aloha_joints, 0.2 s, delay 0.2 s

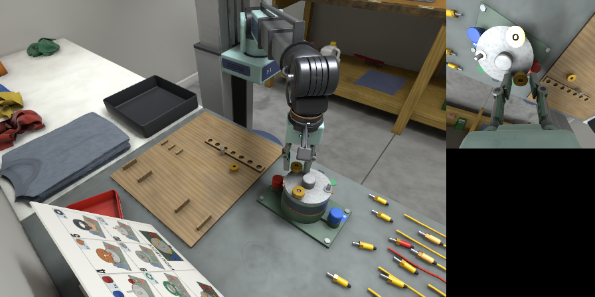R joints 47 100 160 160 0 -100 -168, 577 -559 122, 0 0 -100, -85 -53 0, 35. Torso joints 546. Camera 762 -977 581, -53 51 -68, 73 68 -6
[0.816, 1.742, 0.160, 0.160, 0.002, -1.741, -2.940, 0.36, 0.546]

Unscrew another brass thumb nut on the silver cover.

[0.815, 1.754, 0.161, 0.161, 0.001, -1.752, -2.741, 0.36, 0.546]
